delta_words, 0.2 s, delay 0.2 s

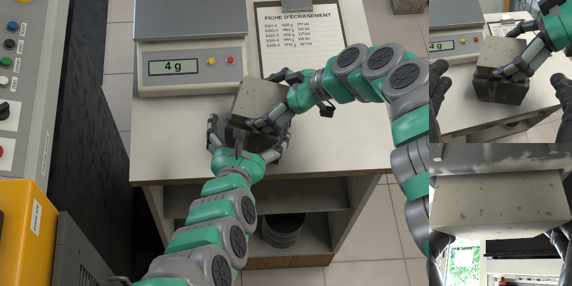R 69 936 600, -68 70 21, -30 -1 -95, 94, tips 0 -56 145, 12 55 147, -12 55 147. L 36 874 497, 20 45 87, 97 1 -22, 121, tips 0 70 146, 12 -68 147, -12 -68 147. Camera 1943, -3 88 48, 100 3 0

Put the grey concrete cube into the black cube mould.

R right 2 up 5 tipaway 0 close 15t500532498i500476500m500474499 L right 1 up 5 near 1 tipnear 3 open 1t500500500m500500500
